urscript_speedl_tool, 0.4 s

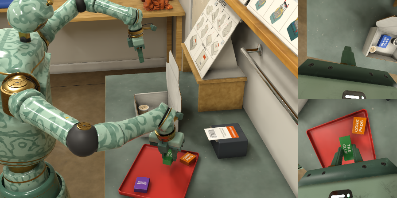R 49 876 1120, 11 96 26, 93 0 -38, 29. L -54 750 1681, 15 99 2, 14 -1 -99, 0. Base. Camera 933, -1 50 87, 100 3 0

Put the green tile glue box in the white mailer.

speedl(in_tool([0.172, -0.116, -0.030, -0.12, -0.01, 0.50]), a=5) # right
rq_move(217) # right
speedl(in_tool([0.000, 0.000, 0.000, 0.00, 0.00, 0.00]), a=5) # left
rq_move(255) # left
set_base([0.000, 0.000, 0.000])
